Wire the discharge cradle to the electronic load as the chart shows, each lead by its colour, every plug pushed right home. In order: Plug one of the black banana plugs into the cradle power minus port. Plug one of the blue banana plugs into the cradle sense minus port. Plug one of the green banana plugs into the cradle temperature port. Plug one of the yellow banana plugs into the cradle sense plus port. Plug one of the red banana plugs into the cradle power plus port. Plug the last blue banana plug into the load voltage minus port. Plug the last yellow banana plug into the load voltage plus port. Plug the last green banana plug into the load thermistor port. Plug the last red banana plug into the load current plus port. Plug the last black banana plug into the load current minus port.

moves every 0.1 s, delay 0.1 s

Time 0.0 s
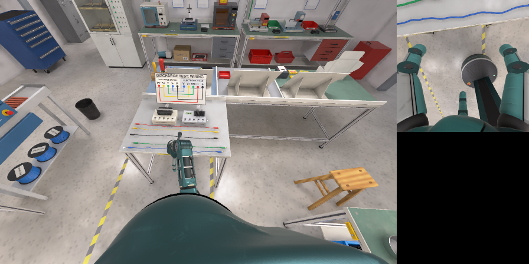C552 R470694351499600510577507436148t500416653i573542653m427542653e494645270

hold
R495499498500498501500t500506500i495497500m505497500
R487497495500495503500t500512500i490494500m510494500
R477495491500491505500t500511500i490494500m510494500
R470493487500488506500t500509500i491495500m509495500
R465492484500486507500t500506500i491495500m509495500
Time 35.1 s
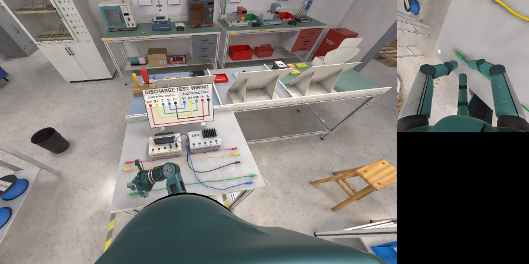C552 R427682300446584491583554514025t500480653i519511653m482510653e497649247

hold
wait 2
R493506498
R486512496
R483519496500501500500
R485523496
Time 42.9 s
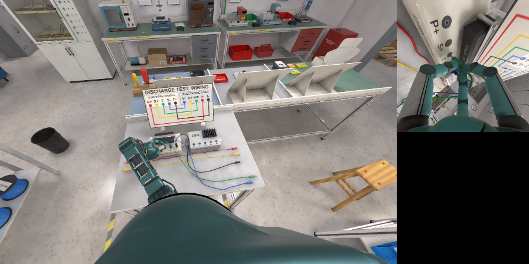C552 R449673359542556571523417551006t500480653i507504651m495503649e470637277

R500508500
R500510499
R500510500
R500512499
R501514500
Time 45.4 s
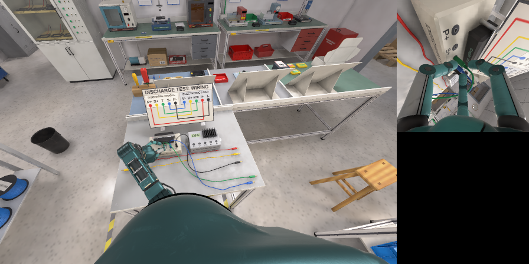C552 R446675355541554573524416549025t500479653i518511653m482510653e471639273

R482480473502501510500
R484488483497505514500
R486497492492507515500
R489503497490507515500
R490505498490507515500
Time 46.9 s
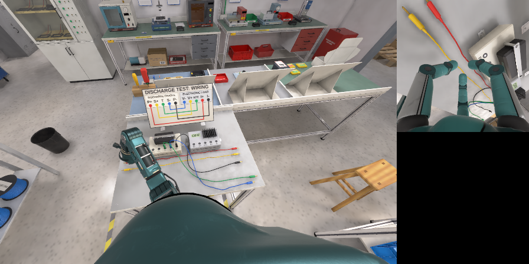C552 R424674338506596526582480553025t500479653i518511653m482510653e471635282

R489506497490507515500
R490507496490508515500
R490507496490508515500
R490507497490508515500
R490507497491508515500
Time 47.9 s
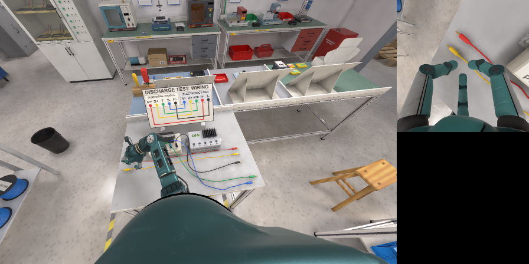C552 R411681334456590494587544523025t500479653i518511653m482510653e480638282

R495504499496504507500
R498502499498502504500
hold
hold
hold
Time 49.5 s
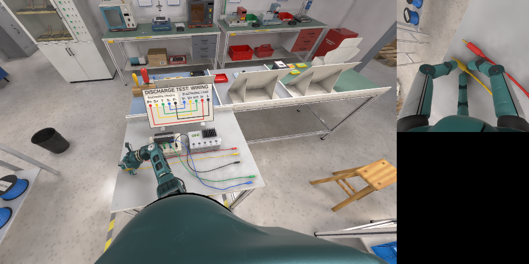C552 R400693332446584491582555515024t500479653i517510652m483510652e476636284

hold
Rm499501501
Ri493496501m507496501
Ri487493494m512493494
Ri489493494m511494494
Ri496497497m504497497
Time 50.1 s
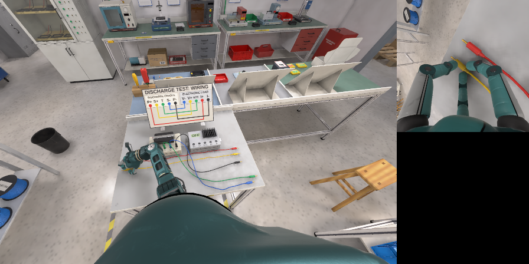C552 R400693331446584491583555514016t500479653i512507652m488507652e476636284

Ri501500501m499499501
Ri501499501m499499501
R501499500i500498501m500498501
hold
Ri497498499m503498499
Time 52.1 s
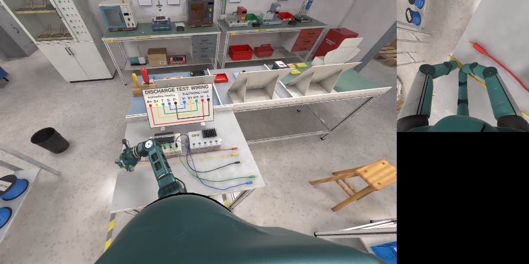C552 R401684331447584491583554514007t500479653i506504650m494504650e478637281

R506491504
R512482508501499498500
R516479510504497494500
R516481511507495490500
R514486509508494487500
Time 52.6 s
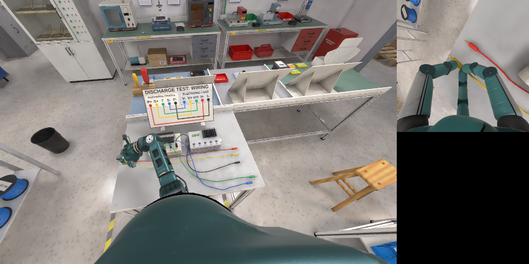C552 R406677334452587493585549519007t500479653i506504650m494504650e479637283

R512491507509493486500
R510493506509492486500
R510494506509492486500
R510494506509493486500
R510493505510493486500
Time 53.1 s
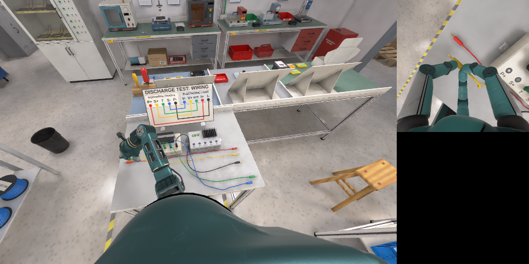C552 R413673339476597504590521537007t500479653i506504650m494504650e475634286

R510493505510493486500
R510494506509493486500
R510494506509493486500
R510494506510493486500
R510494505511493486500
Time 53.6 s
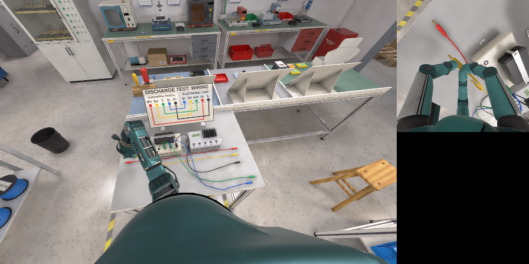C552 R419669342500598521586490550007t500479653i506504650m494504650e470632287

R511494505512494487500
R511495505513495488500
R511495505513495489500
R511495505513494488500
R511495505513494488500
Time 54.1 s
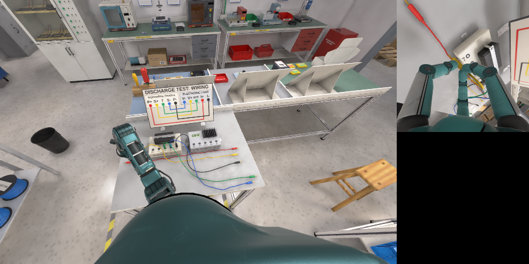C552 R426666346518588544574459553007t500479653i506504650m494504650e467633283

R510495505512494488500
R510495504511493487500
R510495505510493486500
R510496505510494486500
R511497506510494485500
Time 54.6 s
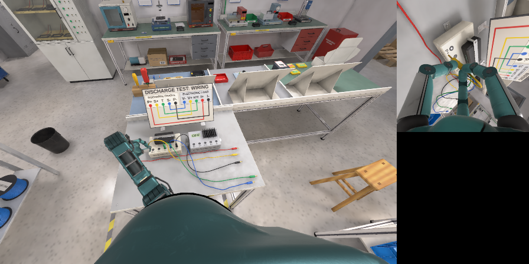C552 R432663350530571564554432549007t500479653i506504650m494503650e466635278

R511499507508494485500
R512506510504496486500
R512513514500497487500i492496495m508496495
R510516514498499491500i491495495m509495495
R507515511497501495500
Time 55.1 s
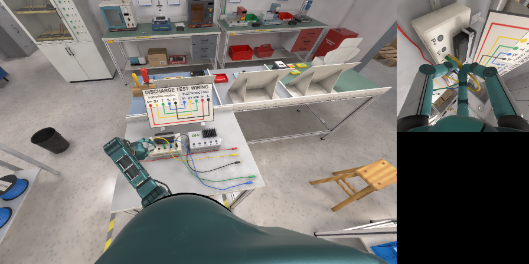C552 R438666356540556573531417547007t500479653i506504650m494503650e466636276

R504509506i490494494
R502502502
hold
hold
hold
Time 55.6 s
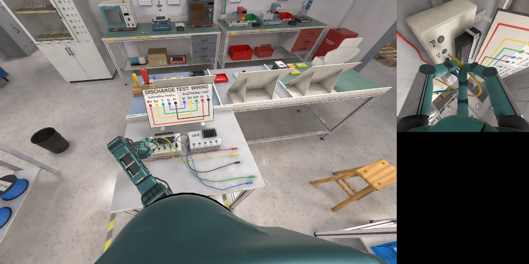C552 R440669358542556571529417548007t500479653i507504651m495503650e465634278

hold
hold
R499503499500498497500
R498505499501497494500
R497506499501497494500
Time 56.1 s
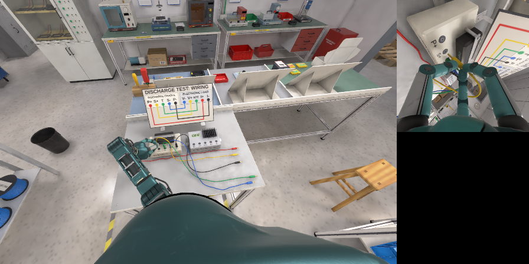C552 R440670357543555572525416549007t500479653i507504651m495503650e465634278

R498506499501497495500
R501506500500498497500
R504506502
R503504502
R500503500
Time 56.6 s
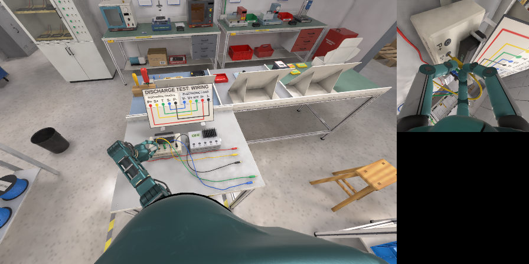C552 R440673358544552574519415549007t500479653i507504651m495503650e465634278

R499502499
hold
hold
R500503500
R500506500
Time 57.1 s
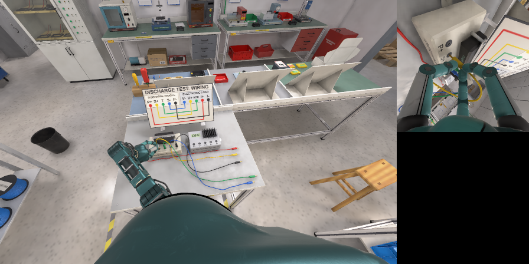C552 R440673358544551574519415548007t500479653i507504651m495503650e465635277

R500508500
R500510499
R500510500
R501512499
R501514499
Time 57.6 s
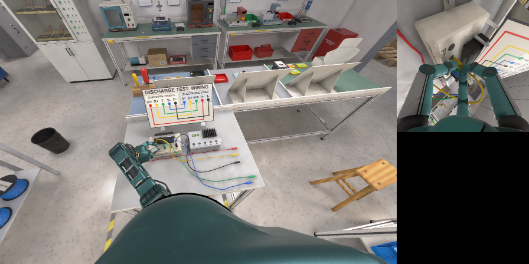C552 R439676358544551574519414547007t500479653i507504651m494503650e464635278

R501515500
R500512501
Ri491495495
hold
hold
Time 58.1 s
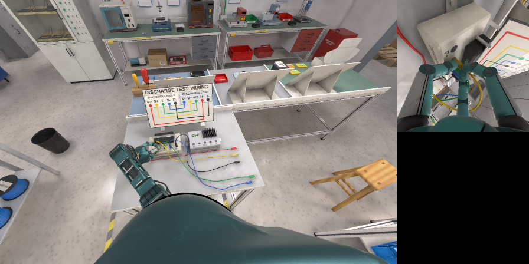C552 R439677359544550575519414547008t500479653i507504651m494504650e464635279

hold
R500506500499500499500t500502500i509505502m491505502
R500500500500500499500t500501500i514508502m485508503
R500499501i515509502m483510503
Rt500499500i510506501m491505501
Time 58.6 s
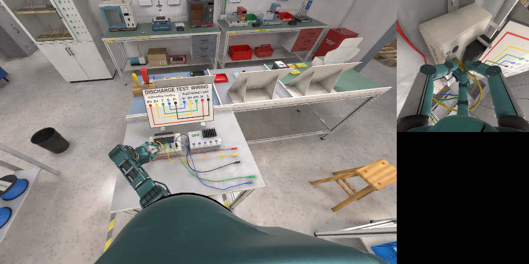C552 R440677357544549575518413546020t500480653i515509652m485509652e465635276

Ri501501500m499501500
Ri497498500m503498500
hold
hold
hold
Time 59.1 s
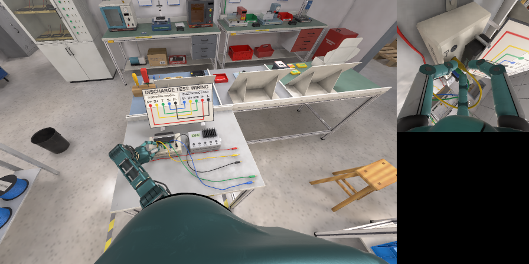C552 R440677358544550575518413547025t500479653i518511653m482511653e465635277

hold
R495497491
R489492481501499501500
R484484473502499503500
R482478469503499504500
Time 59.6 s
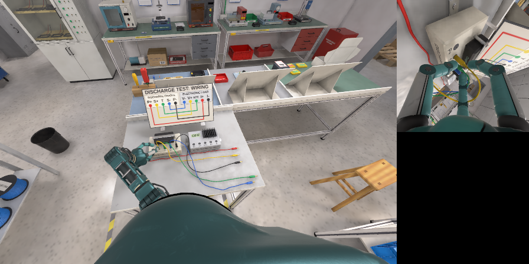C552 R436674352543550576519413546025t500479653i518510653m482510653e464636274

R482480475500501508500
R486486485496504512500
R489494495493506514500
R491502500491507514500
R493505502490508513500
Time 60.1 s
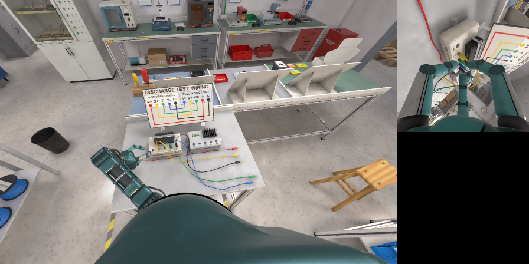C552 R428667343536561570538422549025t500479653i518510653m482510653e464637271

R493505502489508513500
R493505502489507513500
R493505502489507513500
R493505502488508513500
R493505502488507513500
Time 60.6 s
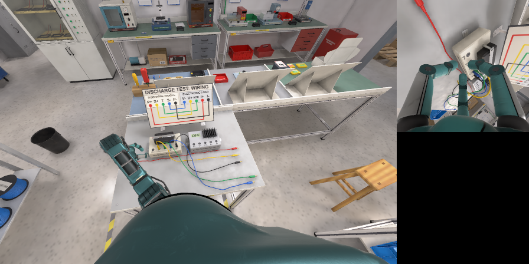C552 R424670343528582550562445555025t500479653i518510653m482510653e463633278

R493505502489507513500
R493505502489507513500
R493505502489507513500
R493505502490507514500
R494506502491507514500
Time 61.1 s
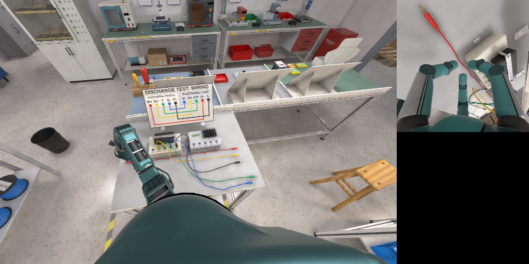C552 R419674343512595528580474554025t500479653i518510653m482510653e465631285

R494506502491508514500
R494506501491508514500
R494506501491507515500
R494506501491507515500
R494506501491507514500
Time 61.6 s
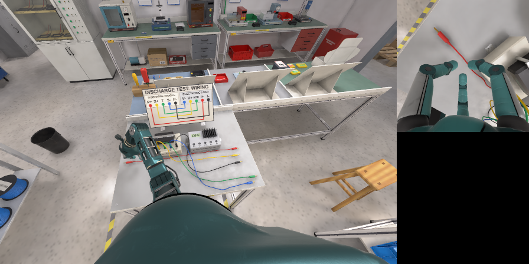C552 R415677343488599511590506544025t500479653i518510653m482510653e471631289

R493506501491507514500
R493506502491508515500
R494506502491508515500
R494506501491507514500
R494506501492507513500
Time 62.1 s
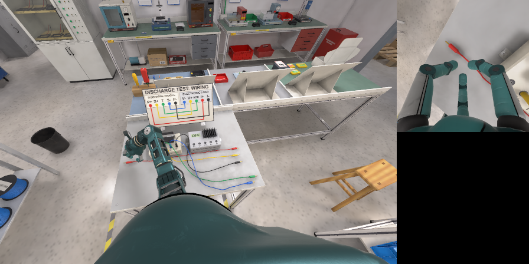C552 R411680344463593497589536527025t500479653i518510653m482510653e476632290

R494506501492506512500
R496505501494505509500
R497503501496504506500
R499501500498502504500
hold
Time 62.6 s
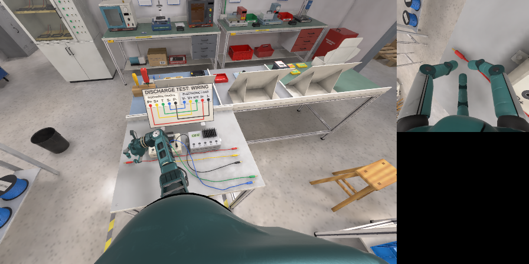C552 R408682344447584491583554513025t500479653i518510653m482510653e478632291

hold
hold
hold
R492506498
R485513497
R482519497
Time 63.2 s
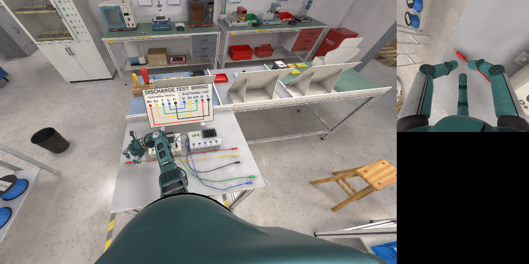C552 R405685343446584491583554514025t500479653i518510653m482510653e476630292

R483523497
R490521499
R497516499
R500509500
hold
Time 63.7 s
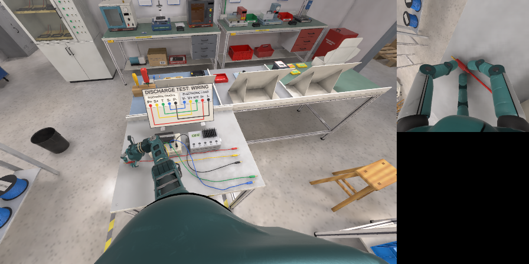C552 R400693343446584491582555514024t500479653i517510652m483510652e472625298

hold
hold
Ri489493496m511493496
Ri488493495m512493495
Ri490494495
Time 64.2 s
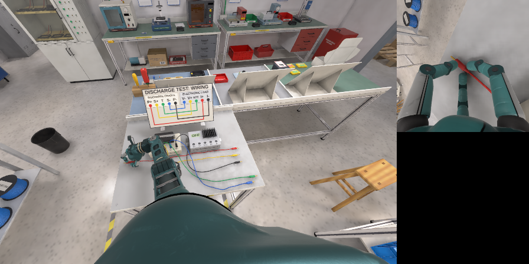C552 R400694343446584491583554514016t500479653i512507651m488507651e471624299

Ri495497497m505497497
hold
Ri496497498m504497498
Ri496497498m504497498
hold
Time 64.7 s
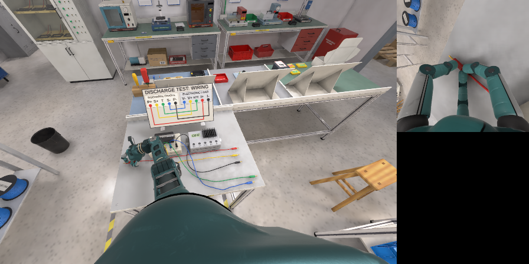C552 R400694343446584491583554514009t500479653i507504648m493504648e471624298

hold
hold
R500489500
R499479500
R500477500i495497498m505497498
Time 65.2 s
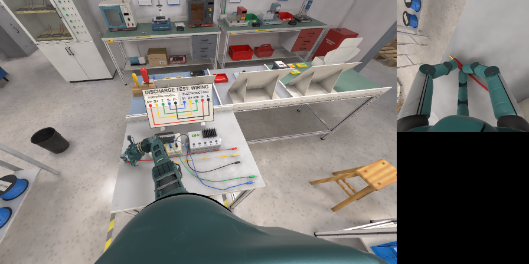C552 R400691343446584491583554513009t500479653i507504648m493504648e472625297

R500480499i494496497m506496497
R500488500i493496496m508496496
R500496500i492495495m508495495
R500499500500500500500i491495495m509495495
hold
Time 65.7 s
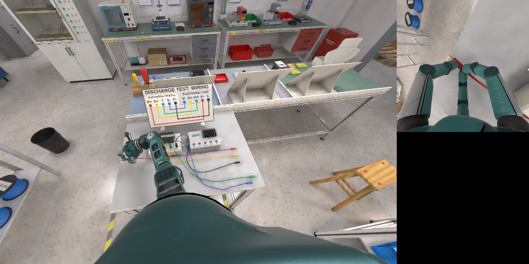C552 R400684342447584491583554514008t500479653i507504649m493504649e474629293

hold
hold
hold
hold
hold
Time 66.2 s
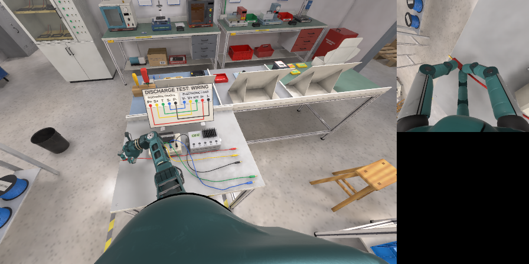C552 R400684342447584491583554514007t500479653i506504649m494504649e474630292

R505490502501500499500
R511480504502499497500
R513478505505496493500
R512482504507494489500
R510487503509493486500
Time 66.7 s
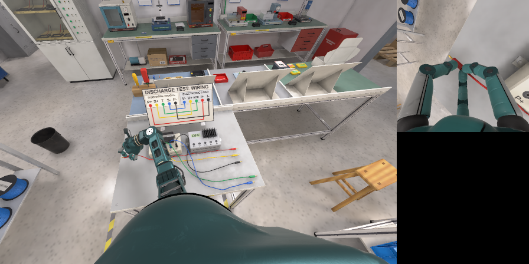C552 R404677344453588494586547520007t500479653i506504649m494504649e475631292

R508491503509492485500
R507493502509492485500
R508493502510492485500
R508494501510493485500
R508493502510493485500
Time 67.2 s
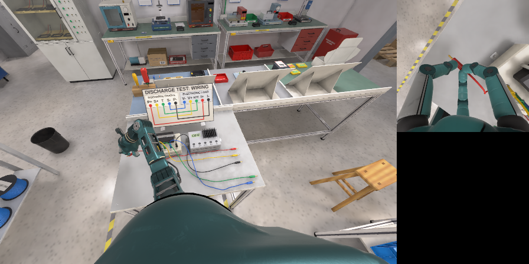C552 R411672346482598508591514540007t500479653i506504649m494504649e470628292

R508493502510492485500
R507494501509492485500
R507494501509493485500
R508494502510492485500
R508494501510492485500
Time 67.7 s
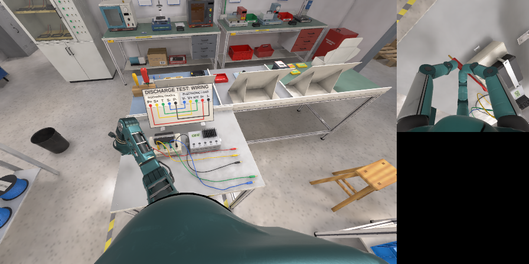C552 R415669347504597524585484551007t500479653i506504649m494504649e466627291

R508494501510493485500
R508494501511493486500
R508494501511493486500
R509495501511493486500
R509495501512493487500
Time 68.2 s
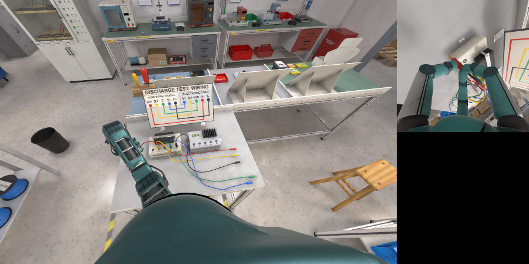C552 R420666349524586545568452555007t500479653i506504649m494504649e461627287

R508495501512492487500
R508495501512492486500
R509495501511493485500
R509497503510493485500
R511505507507494486500
